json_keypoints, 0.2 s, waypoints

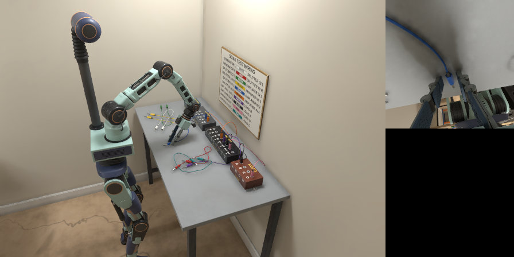R 368 143 25, -57 -9 -82, 15 -99 0, 34. Base. Camera 41 -1360 1098, 25 80 -54, 95 -30 0
{"arm": {"points": [436.1, 153.6, 122.7, 363.8, 169.7, 24.6, 372.0, 116.8, 24.4]}, "base": [0.0, 0.0, 0.000]}

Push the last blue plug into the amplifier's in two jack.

{"arm": {"points": [435.2, 153.9, 118.7, 363.6, 165.1, 20.6, 370.3, 122.0, 20.4]}, "base": [-0.1, 0.0, 0.000]}
